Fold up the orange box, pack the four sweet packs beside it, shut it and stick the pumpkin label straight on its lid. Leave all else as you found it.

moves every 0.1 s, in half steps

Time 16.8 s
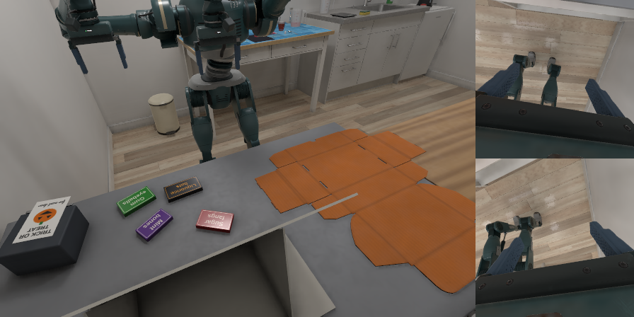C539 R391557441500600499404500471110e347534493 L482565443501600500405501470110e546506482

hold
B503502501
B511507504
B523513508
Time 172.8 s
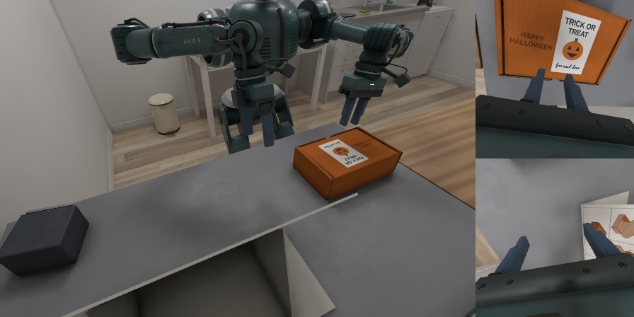C539 R509579364511597476540474412090e434533406 L576589395486598486410481460034e627553459

R500500500 L590482551490498490511
L587482550490498490500
L587484550490498490511
L590484551490498490500
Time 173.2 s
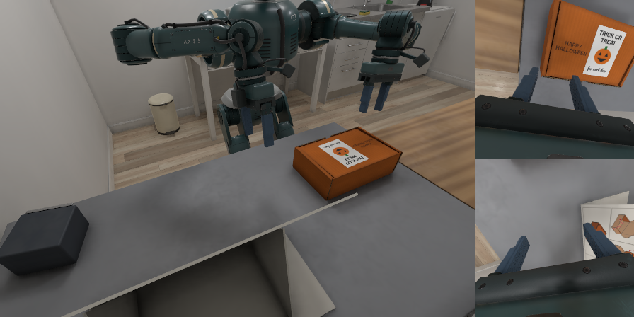C539 R509579364511597476540474412090e434533406 L593586404492597479410484460052e641551474

L590484551491498489512
L589484549491498489500
L587482550490498490511e539486586
Re500496500 L587482550490498490500
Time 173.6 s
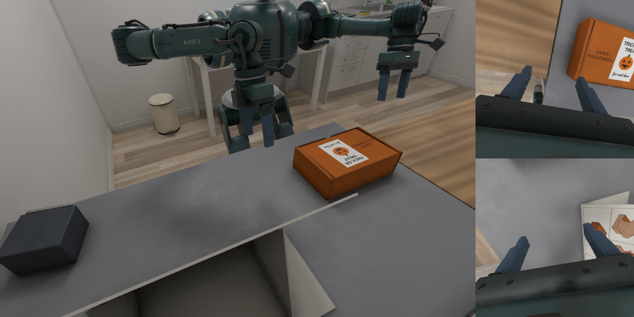C539 R508579364511597476540474412090e434534406 L614582416501596470409489460074e651549492

Re502492499 L584482549491498491507e525494587
L572486540493498492500e516500571
L556494531494498494500
L529494516
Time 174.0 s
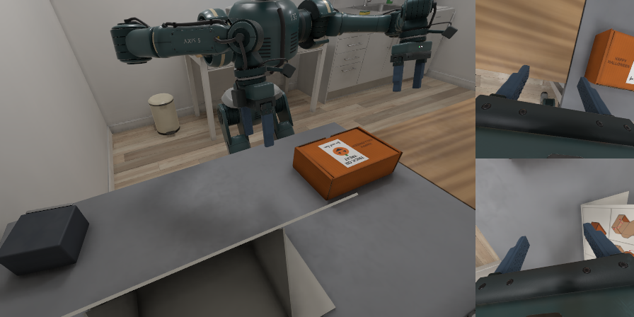C539 R509579364511596476540474412090e434533406 L628579424506594465409491459080e655548508

L508498507499500498500
hold
hold
hold
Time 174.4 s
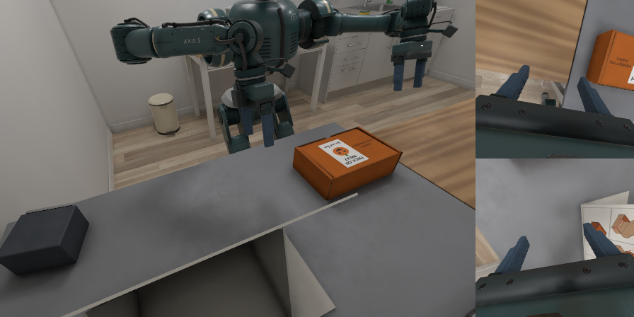C539 R509579364511597476540474412090e434533406 L628579424507594465409491459080e655548509

hold
hold
hold
hold
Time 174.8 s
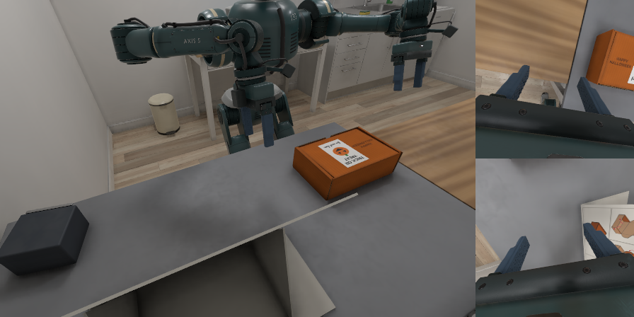C539 R509579364511596476540474412090e434533406 L628579424507594465409491459080e655548509

hold
